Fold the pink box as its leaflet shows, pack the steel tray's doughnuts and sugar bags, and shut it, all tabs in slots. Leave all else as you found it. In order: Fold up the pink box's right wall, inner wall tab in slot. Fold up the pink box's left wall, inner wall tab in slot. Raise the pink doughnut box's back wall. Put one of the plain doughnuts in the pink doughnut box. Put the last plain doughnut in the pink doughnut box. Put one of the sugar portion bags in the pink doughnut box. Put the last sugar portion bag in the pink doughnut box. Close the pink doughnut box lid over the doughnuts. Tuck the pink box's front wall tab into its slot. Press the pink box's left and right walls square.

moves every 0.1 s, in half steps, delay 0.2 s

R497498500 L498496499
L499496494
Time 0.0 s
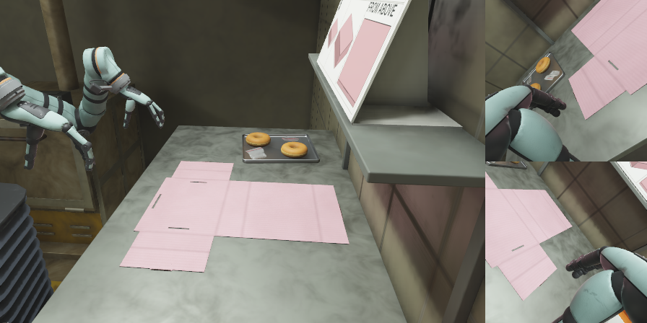C525 R425566386500600500600500508081t513490603i518589604m503589605e399535311 L430587495500600500400500492080t513510603i518411604m503410605e370597528

L508496474497502500500
R498496499 L523494443494504501500
L533494408492506501500e556472476
L539494383490506503500e570458471
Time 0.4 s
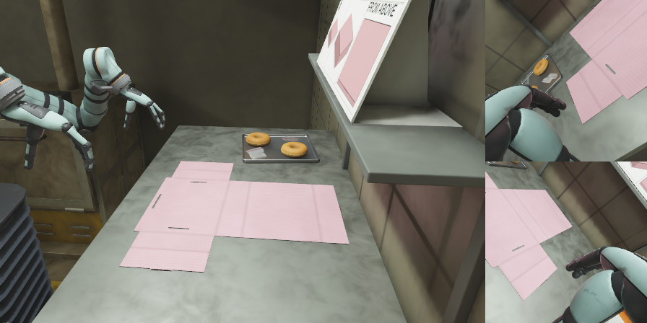C525 R425566387500600500600500508081t513490603i518589604m503589605e399535311 L433587489499600498400499493080t513510603i518411604m503410605e374595526

L537496367492506504500e578446462
L530500364496504502500e578436455
L524504375500500500500e571432455
L520508395504498498500e561430455
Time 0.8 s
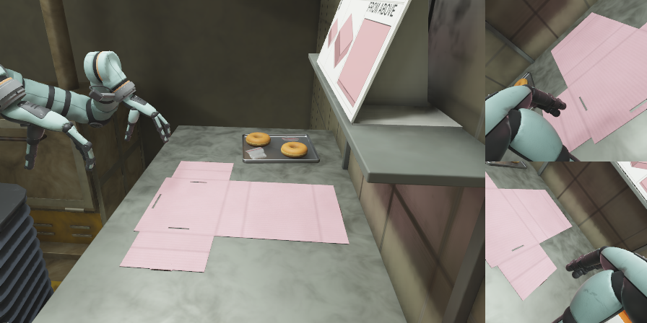C525 R425566386500600500600500508081t513490603i518589604m503589605e399535311 L441587461496600495400495497080t513510603i518411604m503410605e391582519

L516510418506496495500e546434462
L512508445505494493500e532446469
L509506467502494494500e519464479
L503502485501498496500e510482490
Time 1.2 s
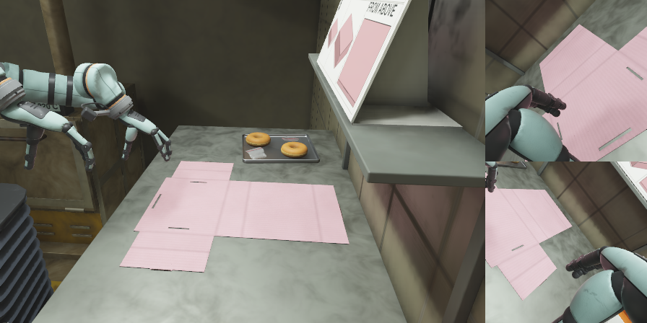C525 R425566386500600500600500508081t513490603i518589604m503589605e399534311 L445590443498600500400498493080t513510603i518411604m503410605e402567510

L500498497
hold
hold
hold
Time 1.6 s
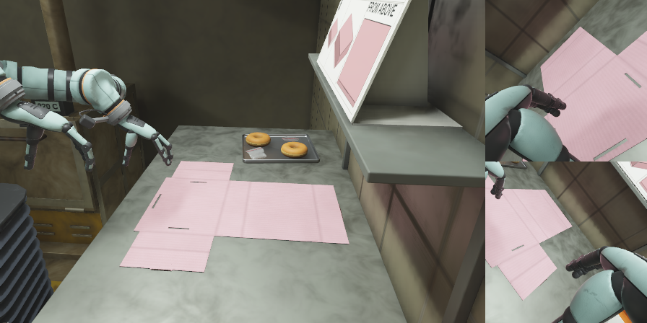C525 R425566386500600500600500508081t513490603i518589604m503589605e399534311 L446591441500600500400500492080t513510603i518411604m503410605e403565509

hold
L497496500
L496494502
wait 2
R527510492500504497500t500501500i500499500m500499500
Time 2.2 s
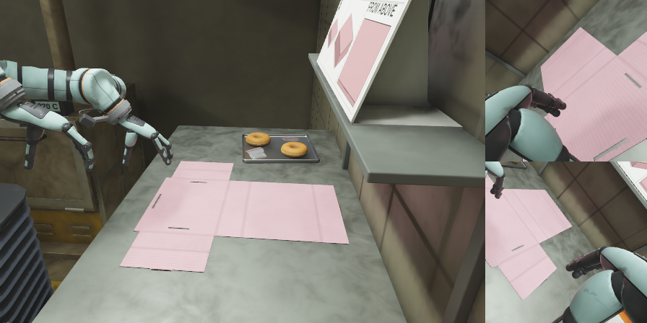C525 R425566386500600500600500508081t513490603i518589604m503589605e399534311 L446590441500600500400500492080t513510603i518411604m503410605e403564509

R558526480498508496500t500505501i500495501m500495500
R568542460498510496500t500507501i500493501
R566554441497512493500t500508501i500493501m500495500
R566560431497512493500t500505500m500495500
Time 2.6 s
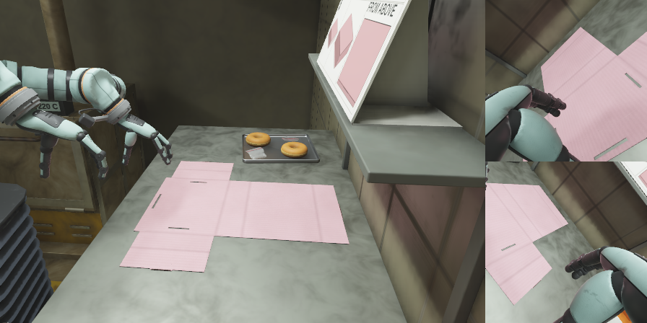C525 R435571381501600499600499503079t513494604i518584605m503586605e398541308 L446590441500600500400500492080t513510603i518411604m503410605e403564509

R564560433497512493500t500501500i500499500m500499500 L496496499
R556548449497510493500t500509501i500495500m500497500
R544534465496508495500t500501500i500499500
R525518481t500507500i500497500m500497500
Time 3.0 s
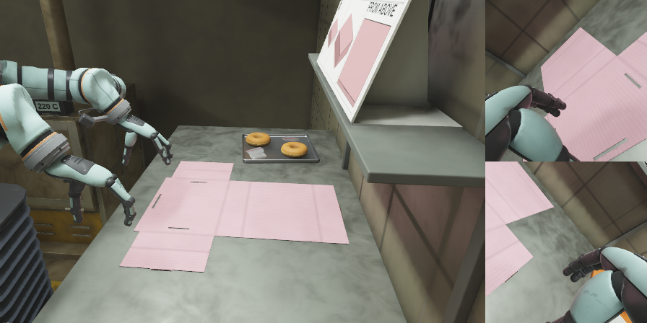C525 R449584368505600497600495495069t513500605i518579606m503582605e392551303 L445590440500600500400500492080t513510603i518411604m503410605e403564509

Rt500496499i500502499
Ri500502500
Ri500502500
Rt500498500
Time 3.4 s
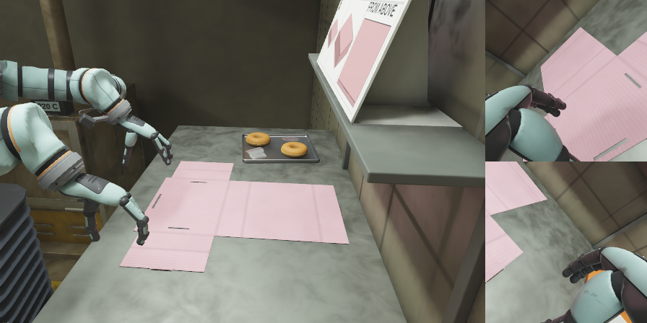C525 R453587365506600496600494493066t513501604i518579605m503579605e392553302 L446590441500600500400500492080t513510603i518411604m503410605e403564509

hold
hold
R496494502
hold
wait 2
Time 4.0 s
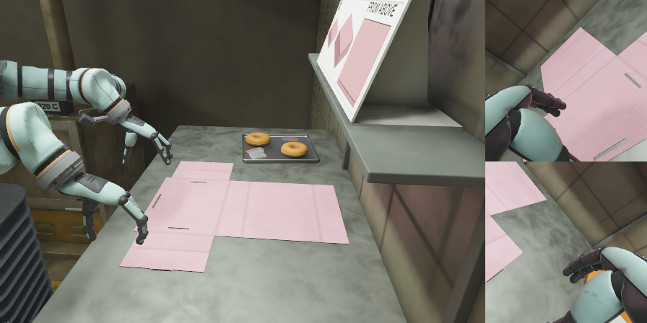C525 R452586365506600496600494493068t513499604i518580605m503579605e392552302 L446590441500600500400500492080t513510603i518411604m503410605e403564509

B502503498
B508512491
B516525481
R504496512 B524535473
R504496515 B529542468
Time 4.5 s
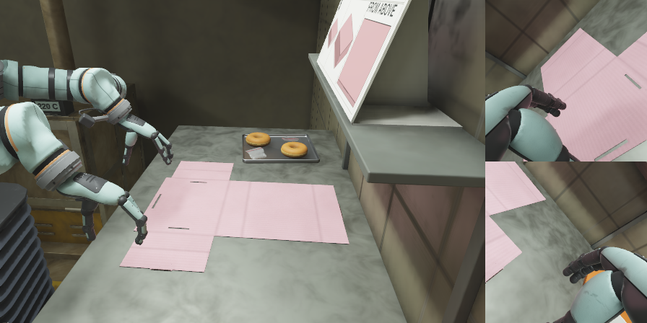C525 R453586365506600497599494491068t513499604i518580605m503579605e392553306 L447590440500600501400500494080t513510603i518411604m503410605e408565513

B531546466
B530545466
B527540470
B521531476
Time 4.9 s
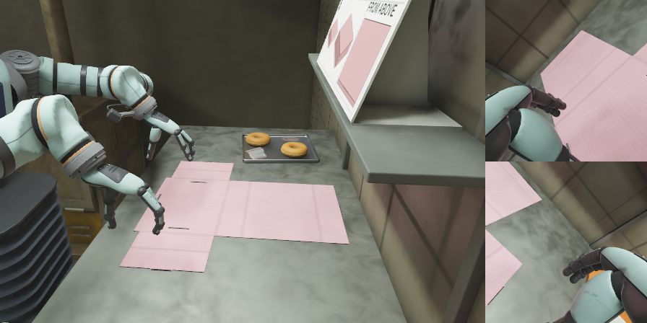C525 R460586374505600495598494481068t513499604i518580605m503579605e392553319 L462591450500600500400500504080t513510603i518411604m503410605e429564523

B512519485
hold
hold
hold
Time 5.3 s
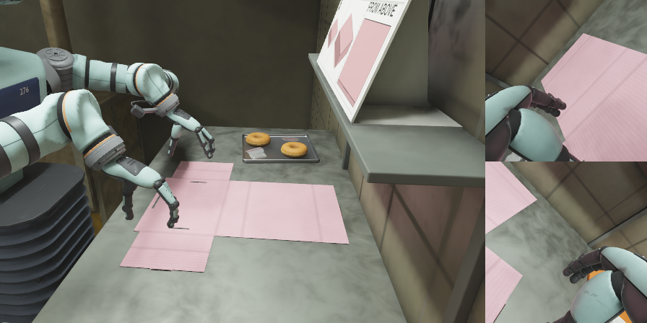C525 R464586378505600495597494475068t513499604i518580605m503579605e391552325 L470591453500600499401500510080t513510603i518411604m503410605e440564527

hold
hold
hold
hold
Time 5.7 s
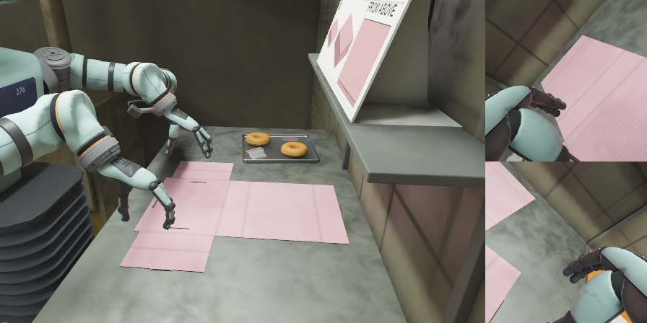C525 R462586376505600495597494475068t513499604i518580605m503579605e392552325 L469590451500600500401500510080t513510603i518411604m503410605e440564527

hold
R496518499 L496520499t500499500i500501500m500501500
R497544500 L494550501t500495501i500506501m500507500
R499560502 L496568502t500492501i500507501m500505500
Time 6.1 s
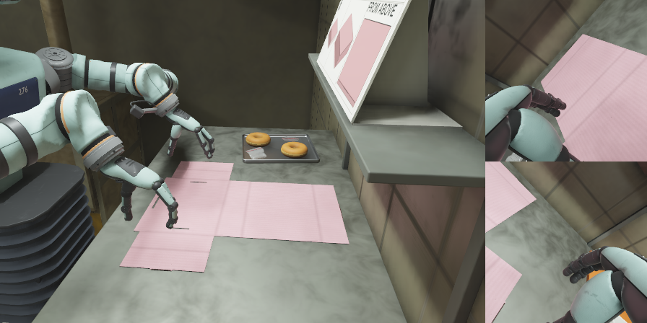C525 R463587376505600495597494475068t513499604i518580605m503579605e392553325 L469591452500600500401500510080t513510603i518411604m503410605e439566527

R497568500 L498576503t500492501i500507501m500505500
R497572500 L496580502i500504500m500505500
R496568502 L494576501t500491501i500506501
R496548502 L497554500t500499500i500501500m500502500
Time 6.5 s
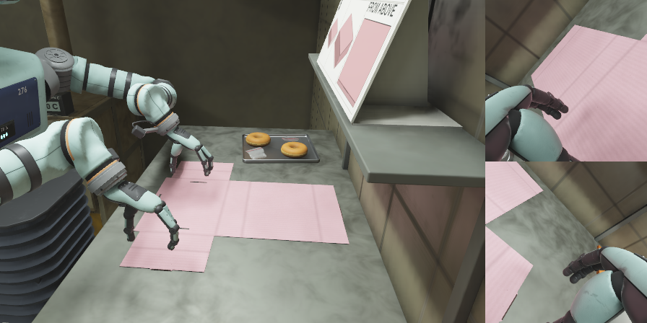C525 R463601376505600495597494475068t513499604i518580605m503579605e390562325 L469607452500600500401500510071t513502605i518419606m504417605e436577528

R497528500 L499532502m500501500
R499512502 L496514502
L496514502t500503499i500498499
hold
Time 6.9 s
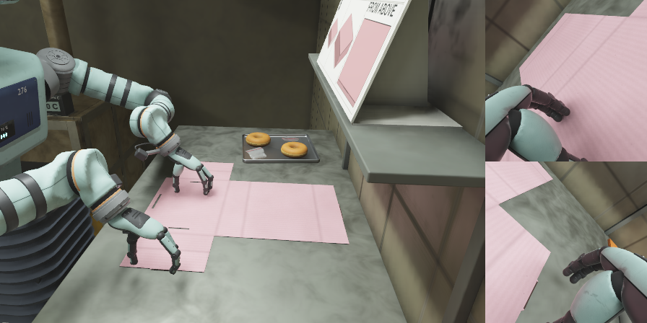C525 R462611376505600495597494475068t513499604i518580605m503579605e390567326 L469616452500600500401500510064t513498605i518422606m503420605e434581528

Lt500505500i500499500
hold
Lt500505500
Lm500499501
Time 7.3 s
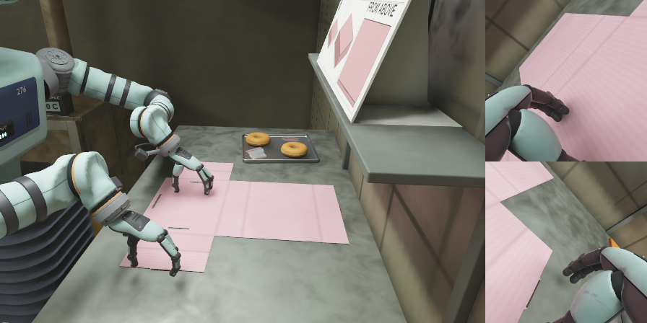C525 R462612376505600495597494475068t513499604i518580605m503579605e390567326 L469616452500600500401500510066t513499605i518420605m503421604e434581528

R500494503 Lm500499502
Lt500506499
hold
hold
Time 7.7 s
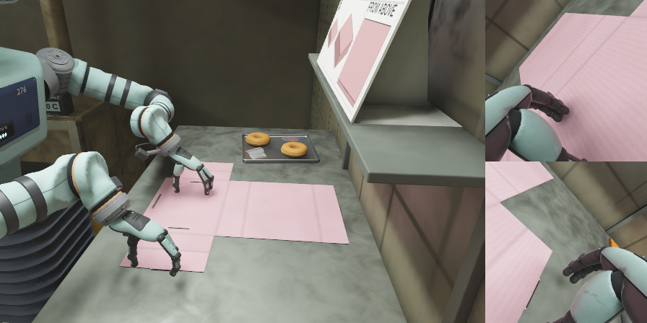C525 R462611376505600495597494475068t513499604i518580605m503579605e390567326 L469616452500600500401500510066t513499605i518420605m503421605e434581528

R502518504500504500500 Lt500506499
R503536510500506500500
R502526511500504500500 Lm500499502
R501506513
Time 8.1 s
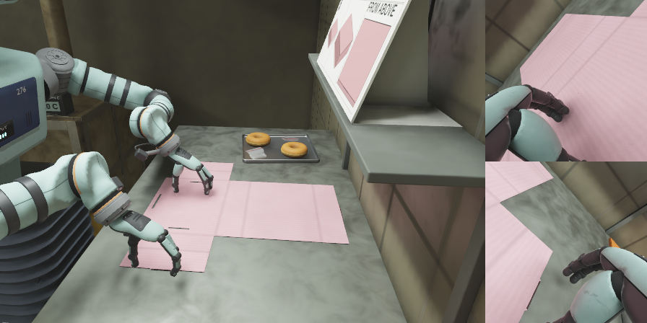C525 R463614377505600495596494474068t513499604i518580605m503579605e391570327 L469616452501600500401501510068t513501605i518420605m503421605e434581528

R501502516500502500500 Lt500501499m500499502
R501500516502502501500 Lt500496501i500502501m500501501
R503496510504502512500t503500500 Lt500489502i500506501m500504500
R507492505507502525500t505500501 Lt500484502i500509501m500505500
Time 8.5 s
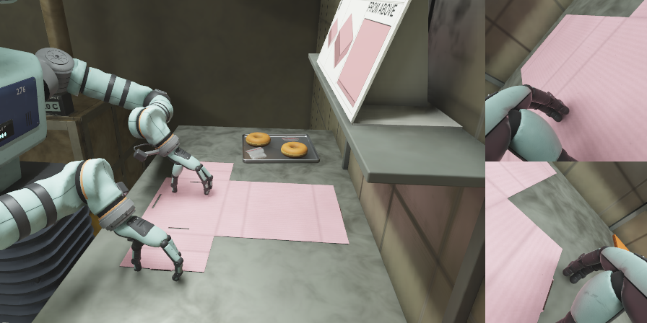C525 R463616379504600495596495472068t510499604i518580605m503579605e393571329 L469616452502600500401502510071t513504604i518420605m503420605e434581528

R507486505508502530500t506500501 Lt501481501i500509500m500506500
R505484506509500529500t507500501 Lt501476500i500513500m501508500
R504488508510492517500t508500500
R501492508508484503500t509499500 Lt501483500i500508500m500503500
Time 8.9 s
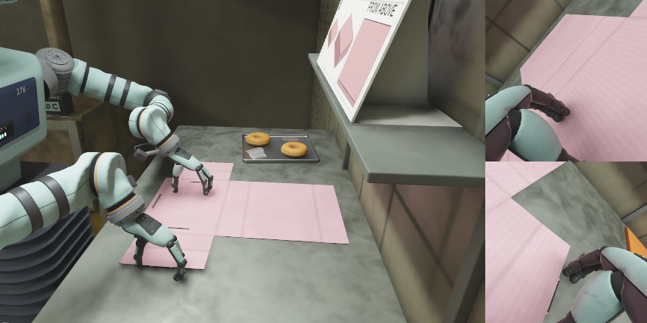C525 R463615380486599500595513471068t509500605i518580605m503579605e397568331 L469616451501600500401501510065t512501605i518423606m503422605e434581528

R499494504505480493500 Lt501491500i500504500m500498500
R498492503501482488500t509499500 Lt501495500i500501500m500496500
R498492503498482486500 Lt501498500i501500500
R498492503499482484500 Lt501499500i500499500m500496500
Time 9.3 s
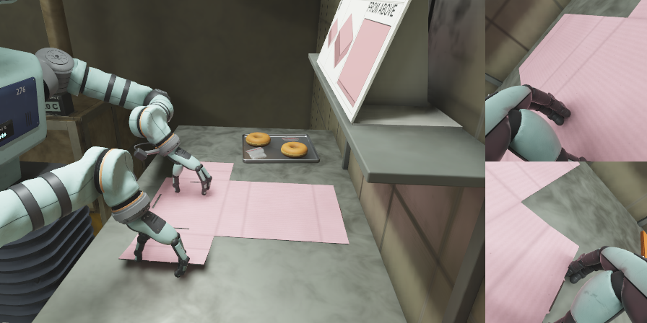C525 R463614380485599503597515484068t513499605i517580605m503579605e394568329 L469616451500600500401500510057t512496605i517425606m504427605e434581528

R498494503499484480500t503500500i502500500 Lt501501500i500498500
R497494505500486476500t501500500 Li500497500
R495494507500486476500t499501500 Lt501502500
R497494508500486476500t496501500i503500500 Li500496500m500499501
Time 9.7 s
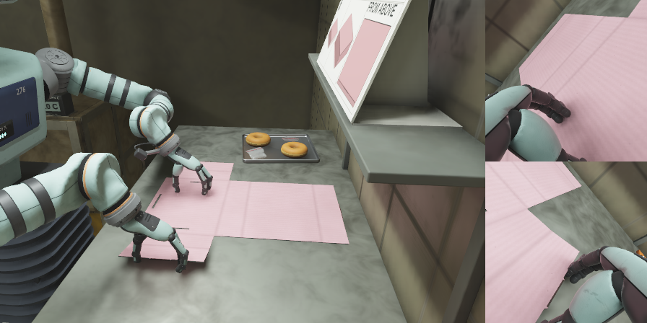C525 R463613380498600500600502495069t518498604i516580605m503579605e389569326 L469616451500600499401500510059t512496605i518426606m504423605e434581528

R499494509502490477500t495500500 Lt501503500
R499496512501494478500i504499500
R500496514501494478500t498500500 Lm500499500
R498496516502494477500 Lm500498500
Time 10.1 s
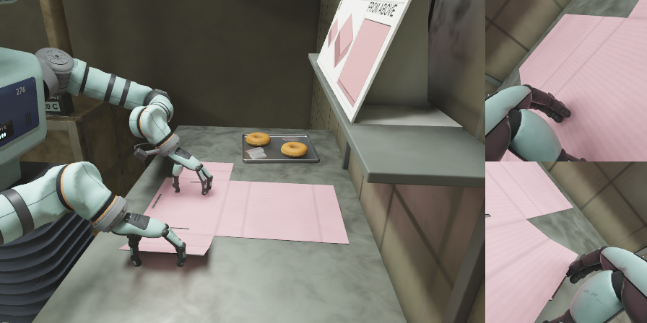C525 R463612380516599501599484502069t514499604i516580605m503579605e383572324 L469616451501600500401501510060t512497605i518425606m504422605e434581528

R498496520502496472500i504499500
R499496526500498468500i504499501
R500496532500500468500
R502496536502502470500i502498501
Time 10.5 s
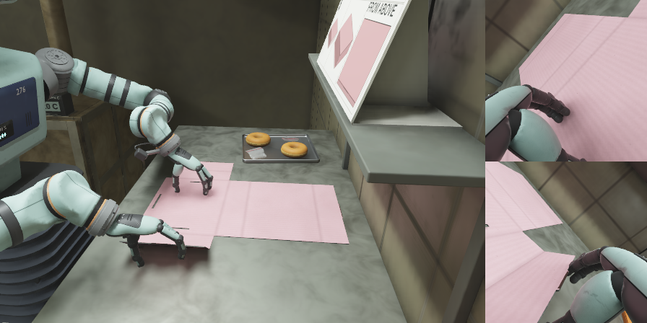C525 R464611383535594502594465504069t513499604i518580605m503579605e378579325 L469616451500600500401500510061t512497605i518423606m504423605e434581528

R503498537501504474500
R503498537501506478500i501497500
R503498534500504486500i500497500
R501500530 Lt500503500
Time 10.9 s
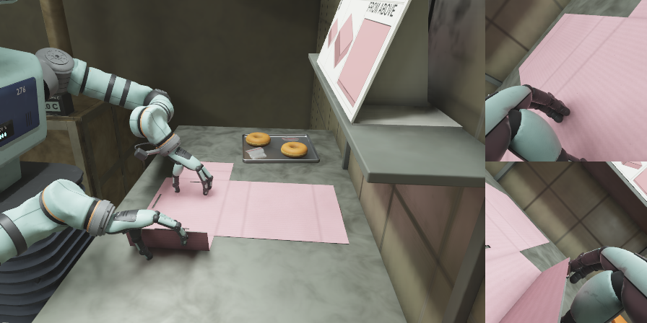C525 R465611390553585501585447501069t513499604i520580606m503579605e377592331 L469616451500600500401500510061t512497605i518423606m504423605e434581528

R501500523500506497500i499499500e514520522
R500498517498512499500
hold
R500496507500502503500t503499500
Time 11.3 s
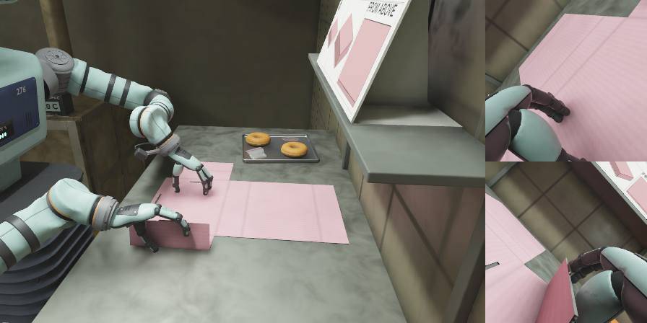C525 R466611395557582499582443497067t511500604i519578605m503579605e379597336 L469616451500600500401500510061t512497605i518423606m504423605e434581528

R501492506501500506500i499500500
R501488506501498508500t505499500
R500488507500492507500t506499500
R500486510500484507500t507499500
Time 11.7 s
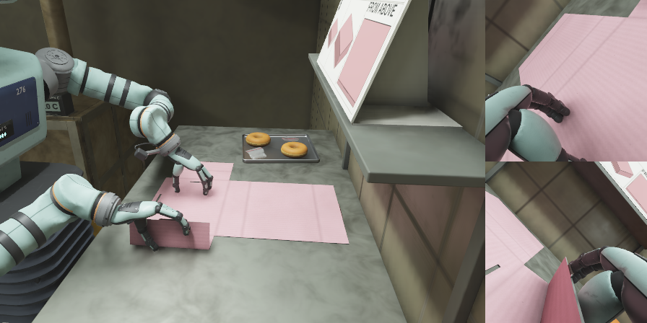C525 R466610395555584497583445495067t509500604i518579605m503579605e381597336 L469616451500600500401500510061t512497605i518423606m504423605e434581528

R501486513499480509500t507498500i501500500
R502488514500480510500t507498500
R501488516499480512500t507498500i501500500
R503488517499480512500t508497500
